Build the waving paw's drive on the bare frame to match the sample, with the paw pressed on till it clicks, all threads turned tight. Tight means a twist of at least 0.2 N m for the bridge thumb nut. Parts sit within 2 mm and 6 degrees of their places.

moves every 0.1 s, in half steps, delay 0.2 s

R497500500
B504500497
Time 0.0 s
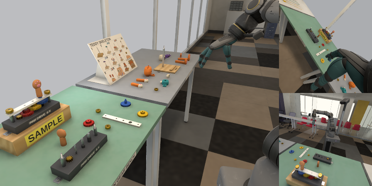C527 R569560425500600500402500519081t513490603i518589604m503590605e611520347

B515500489
B530500479
B544499469
B555498461
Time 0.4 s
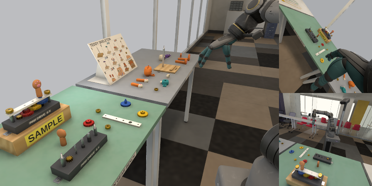C527 R567560427499600500402499522081t513490603i518589604m503590605e606519347

B562497456
B564498454
B561498456
B554498461
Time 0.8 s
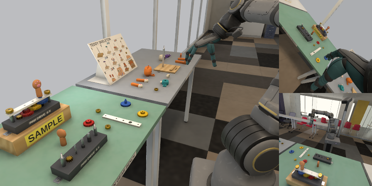C527 R555561435500600500405500533081t513490603i518589604m503590605e585519352

B544498469
B530499478
B515500489
hold
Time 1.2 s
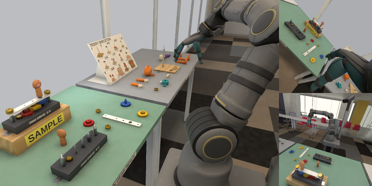C527 R547561443500600500409500541081t513490603i518589604m503590605e570520357

hold
hold
hold
hold
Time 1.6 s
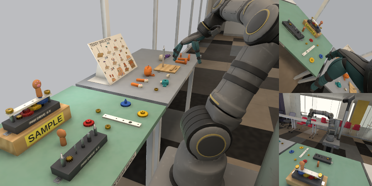C527 R547560443500600500409500542081t513490603i518589604m503590605e569520357

hold
Ri501500500m501500500
Ri502500500
Rm502500500
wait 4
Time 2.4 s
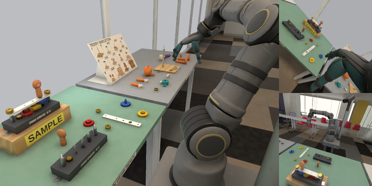C527 R547561443500600500409500542081t513490603i520589604m505590605e569520357

hold
R496498501
R493490501504500499500
R484480504507500499500
R476468504514500497500
R466458505517498497500
R456450506521498496500
R443444507524498493500
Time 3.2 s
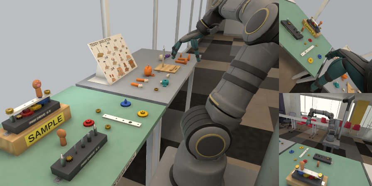C527 R545557444500600505409498542081t513490603i520589604m505590605e567518355

R431440506527496493500e462482475
R418440507528494492500e451480475
R405446505528494489500e445480478
R391456508527492491500e442484483
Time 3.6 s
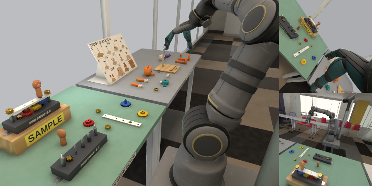C527 R535547445504598520408496540081t513490603i520589604m505590605e561515351

R380470508526490489500e441486488
R373486509521488490500e438488496
R367504512519488490500e436490503
R364524512513488493500e436492512
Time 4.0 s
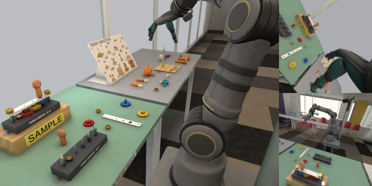C527 R517540447508593535406495534081t513490603i520589604m506590605e551513349

R363544510510486496500e440496519
R364560509504486499500e446498527
R371572508500486503500e453502534
R378578503496486507500
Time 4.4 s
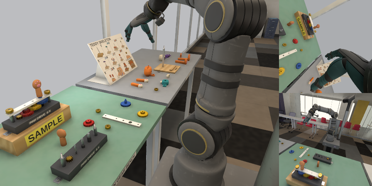C527 R497543449510590542404497528081t513490603i520589604m506590605e543512351

R388580499491488511500
R395578495491490514500e477508545
R405570491488492517500e486508546
R415560490488494520500e499510548
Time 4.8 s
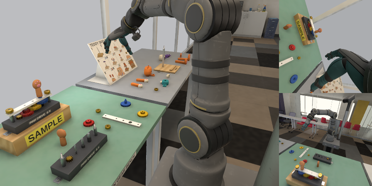C527 R474557449503591541402495520081t513490603i520589604m506590605e533513359

R420550486487494524500e503510547
R432534485488494525500e508510540
R441522485490496524500e511508534
R451512486491498522500e514508529
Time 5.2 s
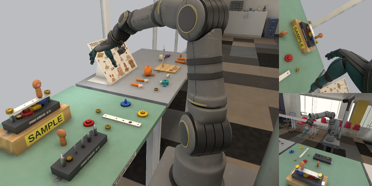C527 R460567447492594534403485518081t513490603i520589604m506590605e533514367

R459504487491500520500e514508526
R468498490493500518500e514506520
R476494492494500514500e512506516
R482494495497500511500e511504512
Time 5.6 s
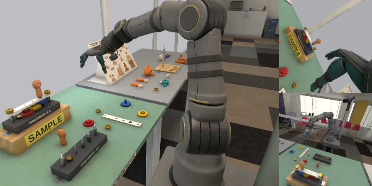C527 R451569445480594529405474518081t513490603i520589604m506590605e536516371

R489496497
R494498500499500504500
hold
hold
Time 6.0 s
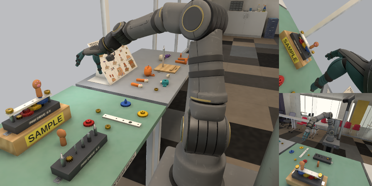C527 R448569444474593527407469519081t513490603i520589604m506590605e537516373

hold
hold
R500504500
R500514500e499514499
R500528500e499528499
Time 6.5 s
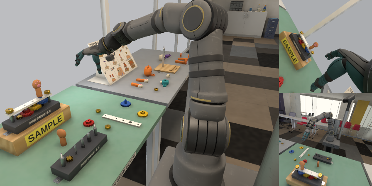C527 R448569444474593526407468519081t513490603i520589604m506590605e537516373

R499542499e499544499
R500552500e501550501
R500564500e503554506
R499562501e501554504
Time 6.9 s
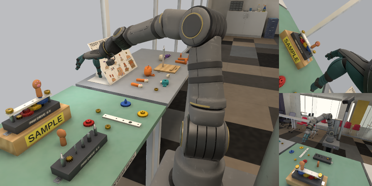C527 R448575444474593526407468519081t513490603i520589604m506590605e537522373

R497558500e500554503
R497552500e499552499
R500552500e500552500
R500550500e500552500
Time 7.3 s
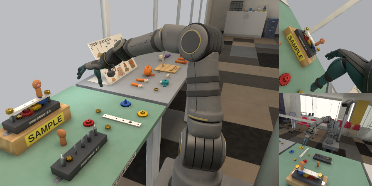C527 R448585444474593526407468519081t513490603i520589604m506590605e537531374

R500550500e500552500
R500552500e500552500
R500552500e500552500
R500552500e500552500
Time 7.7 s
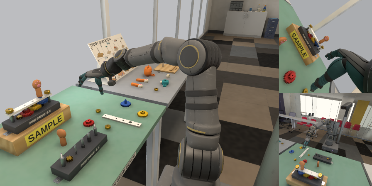C527 R448594444474593526407468519081t513490603i520589604m506590605e537540374

R499550501e500552500
R499550501e500552500
R499550501e499552499
R500552500e500552500
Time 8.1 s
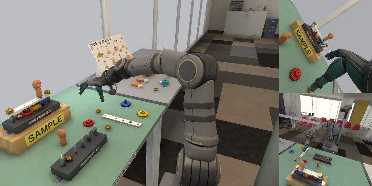C527 R448603444474593526407468519081t513490603i520589604m506590605e537549374

R500552500e500552500
R500550500e500552500
R500552500e500552500
R500550500e499552499
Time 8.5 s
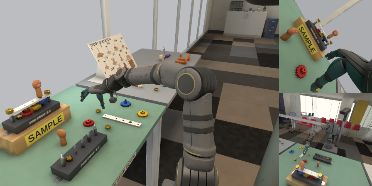C527 R448611444474593526407468519081t513490603i520589604m506590605e537556374

R500546500e499552496
R499534501e499546496
R499520501e499530496
hold
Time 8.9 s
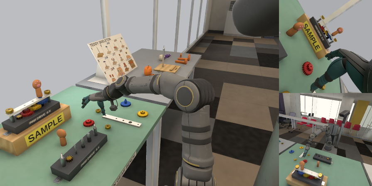C527 R448620444474593526407468519081t513490603i520589604m506590605e537567373

hold
hold
R493510501493500493500t500502501i500495501m500497500
R484518504486500486500t500508501i500492501m500492500
R472530505476500478500m500490500
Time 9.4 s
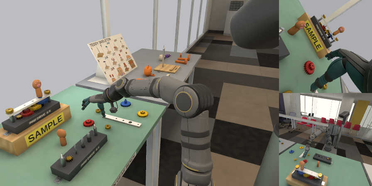C527 R448621444474593526407468519081t513490603i520589604m506590605e537568373

R466536508471500473500t500505501i500495500m500495500
R465542506469500468500m500496500
R466542508472502468500t500502500
R474546505479502476500
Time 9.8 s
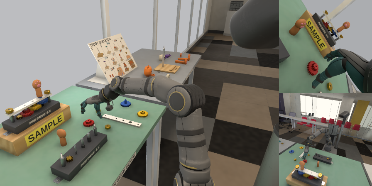C527 R444626444486598513404483521071t513497605i520580605m505581605e529573381

R482544504485502484500t500501499
R491532503i500499500m500499500
Rt500501500i501500500m500501500
R500504500m500501500
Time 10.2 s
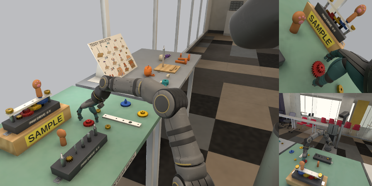C527 R440633445500600501403499523068t513499605i520579605m505579605e522579387

hold
hold
hold
R500502500i499500500m500499500
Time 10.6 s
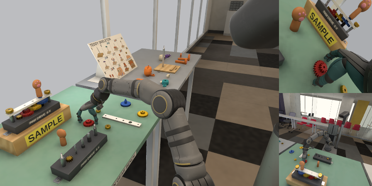C527 R440634444500600500403500523068t513499605i521579605m505580605e522579387

R500504500
R500506500
R500508500
R500508500
R500508500
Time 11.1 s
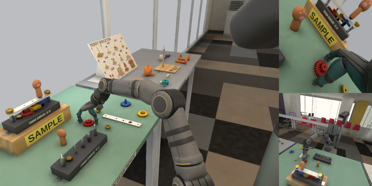C527 R440635444500600500403500523067t513499605i520579605m505579605e522579387

R500508500
R500500500
Rm500500501
hold
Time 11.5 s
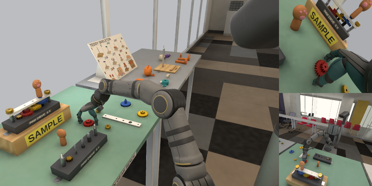C527 R440636444499600500403499524067t513499605i520579605m505579605e522579387

hold
R499500501
Rm500501500
Rt500504500i500496500m500496500
Rt500505500i500495500m500495500
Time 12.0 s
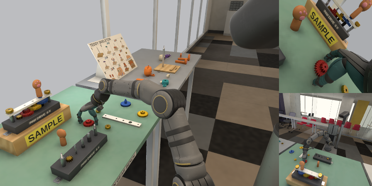C527 R440635444500600500403500523067t513499605i520579605m505579606e522579387

R500500500i500495500
Rt500505500i500495500m500495500
Rt500505500i500495500m500495500
Ri500495500m500495500
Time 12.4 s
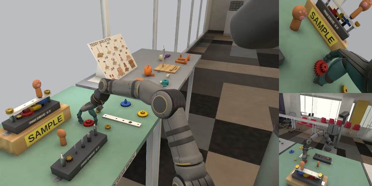C527 R440635444500600500403500523057t513504605i520573605m505574606e522579387

Rt500504500i500495500m500495500
Rt500504500i500495500m500495500
Rt500504500i500495500m500495500
Rt500499500i500501500m500495500
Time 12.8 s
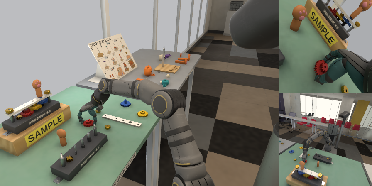C527 R440635444500600500403500523048t513508605i520568605m505569606e522579387

Rt500504500i500499500m500498500
Rt500512499i500496500m500496499
Rt501519498i500492499m500494498
Rm500493498
R500490500t501518498i499490499m500491498
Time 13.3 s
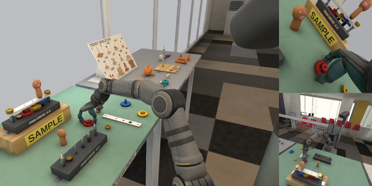C527 R440636444500600500403500523045t513510605i520567606m505567605e522579387

R500468497
R502436493501500501500
R502406482506502506500t501517497
R502384470508502509500
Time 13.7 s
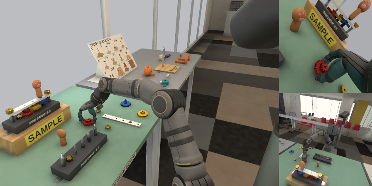C527 R440631444500600500403500523044t513510605i520566606m505567605e522578386

R502372462510504510500
R504378452511504514500
R504406432515506521500
R507442410519506529500
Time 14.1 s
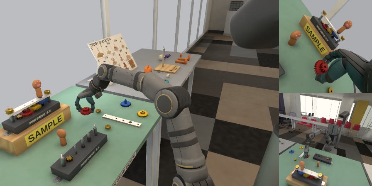C527 R440611439494600506403493525044t513510604i520566606m505567605e525572378

R509480388519508534500
R511506379515510530500
R511520376501512516500
R508522379489512497500
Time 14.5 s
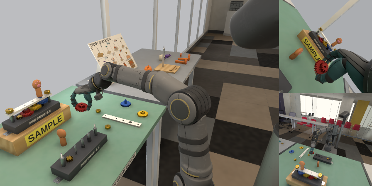C527 R441604424478596516407475527044t513510604i520566606m505567605e531565362

R504520383478512480500
R501518388474512470500
R502520395474512464500e488506462
R502524412478510466500e485506473
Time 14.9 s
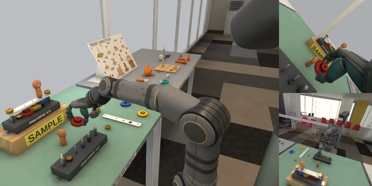C527 R442608401483598510409480536044t513510604i520566606m505567605e535565339

R501532438486506474500
R501536466492502486500
R500524486
R500512497
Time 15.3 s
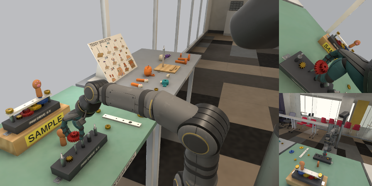C527 R443612388499600501409498541044t513510604i520566606m505567605e533565335

R499502501499500499500t502517497
R499500501
hold
hold
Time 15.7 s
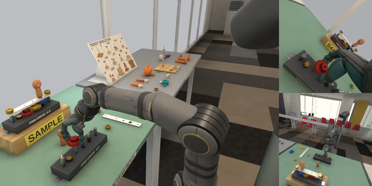C527 R443614387500600500409500541044t513510604i520566606m505567605e533565336

hold
R500504500499502501500
R499506499497502503500
R499508499497502503500
R499510499497502503500
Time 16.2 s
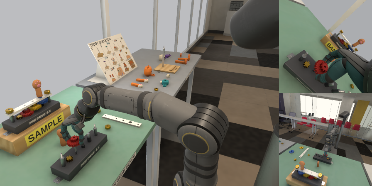C527 R443615387500600499409500542044t513510604i520566606m505567605e533565336

R499512501
R499512501
R499512501
R500512500
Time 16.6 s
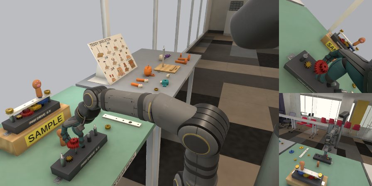C527 R443617387499600498410500543044t513510604i520566606m505567605e533565336

R500514500
R500514500
R499514501
R499512501
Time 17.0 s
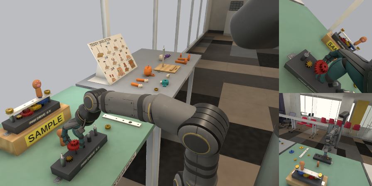C527 R443619387499600498410500543044t513510604i520566606m505567605e533565336

R499512501
R500512500
R500514500
R500514500
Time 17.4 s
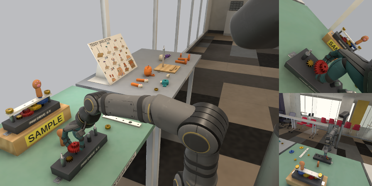C527 R443621387499600498410499543044t513510604i520566606m505567605e533565336

R499514501
R499514501
R499514501
R500514500
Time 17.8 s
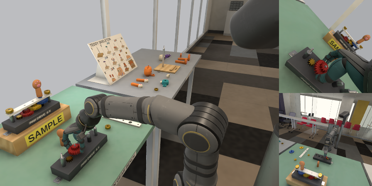C527 R442623387499600498410500543044t513510604i520566606m505567605e533565337

R500512500
R500512500
R499512501
R499512501
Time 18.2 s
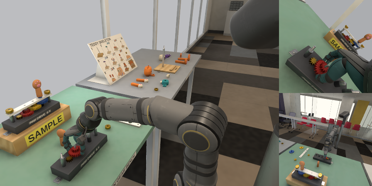C527 R443626387499600498410499543044t513510604i520566606m505567605e533565337

hold
hold
R501502501
hold
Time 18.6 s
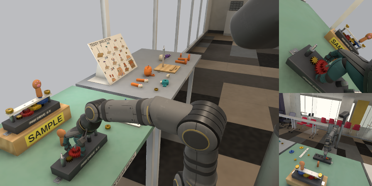C527 R443627387498600498410499543043t513510604i520566606m505566605e533565338

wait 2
Rt501510499i499494499m500495499
R500500500t500502500i500499500m500499500
Rt500499500i500501500m500501500
R499496501t500499500i500502500m500502500
R499482501t500498500i500502500m500502500
